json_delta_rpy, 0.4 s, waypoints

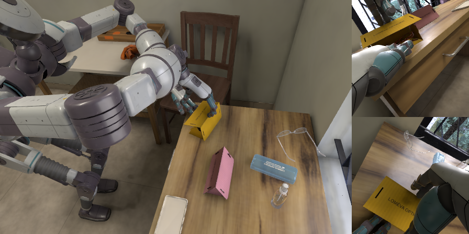R 743 56 861, -8 5 -100, 89 -44 -9, 116, tips 22 -14 152, 30 129 154, 7 116 156. L 654 159 705, 7 -33 -94, -71 65 -28, 35, tips 73 -128 91, 37 -178 119, 6 -191 124. Base. Camera 766 -667 1548, -12 69 -71, 99 8 -10

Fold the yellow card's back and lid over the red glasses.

{"right": {"position": {"x": -0.1, "y": -0.1, "z": -18.5}, "rotation": {"roll": 2.0, "pitch": 4.2, "yaw": -0.2}, "grip": 0.96, "thumb": {"thumb_x": -0.6, "thumb_y": 0.0, "thumb_z": 0.3}, "index": {"index_x": 0.1, "index_y": 1.5, "index_z": -0.5}, "middle": {"middle_x": -0.9, "middle_y": -1.4, "middle_z": 2.0}}, "left": {"position": {"x": -0.9, "y": -0.7, "z": -13.5}, "rotation": {"roll": 2.5, "pitch": 4.0, "yaw": 0.0}, "grip": 0.18, "thumb": {"thumb_x": -0.4, "thumb_y": -0.2, "thumb_z": -0.1}, "index": {"index_x": -0.1, "index_y": 0.8, "index_z": 0.1}, "middle": {"middle_x": -2.0, "middle_y": 20.0, "middle_z": 19.1}}, "base": {"forward": 0.1, "left": 0.0, "turn_left": 0.0}}
